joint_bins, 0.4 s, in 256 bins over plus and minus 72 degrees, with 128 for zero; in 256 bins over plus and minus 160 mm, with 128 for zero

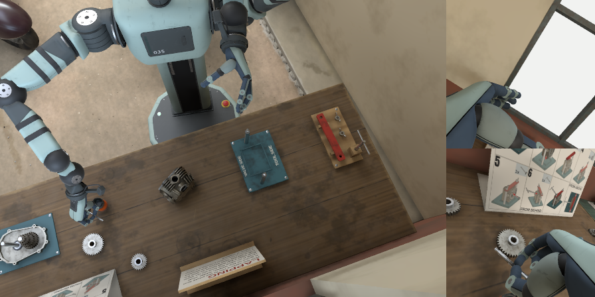R joints 98 59 62 96 44 24 -15, 561 -345 79, 11 30 -95, 79 -61 -10, 0, tips 15 31 90, 16 43 92, 6 38 52, -8 36 47. L joints 163 47 82 142 77 17 86, 425 116 554, 69 -71 -16, -72 -70 1, 81, tips 13 10 103, 18 -89 104, 3 -89 105, -11 -90 102. Torso joints 805. Base. Camera 801 77 1335, -31 3 -95, 16 99 -2

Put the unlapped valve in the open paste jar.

128 128 128 128 128 128 128 0 128 128 128 128 128 128 128 128 128 128 128 128 128 128 128 128 128 128 128 255 128 128 128 128 128 128 128 128 128 128 128 128 128 124 119 124
